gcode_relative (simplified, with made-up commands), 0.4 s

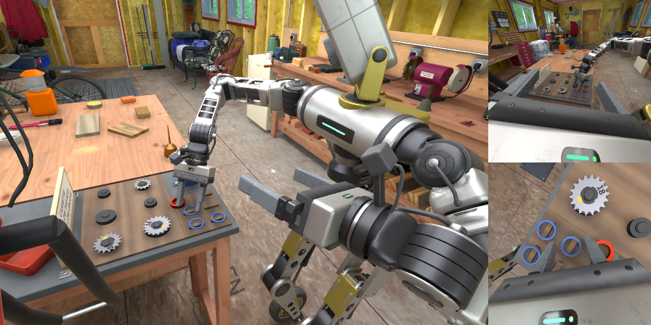R 422 -194 36, 34 32 -89, 68 -73 0, 52. L 374 154 324, 23 -97 -7, -94 -20 -27, 110. Base. Camera 573 421 549, -41 -76 -51, -89 46 2

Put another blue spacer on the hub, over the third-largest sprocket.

T1 G91 G1 X0.0 Y0.2 Z-11.0 A0.0 B0.0 C0.0 S52.8
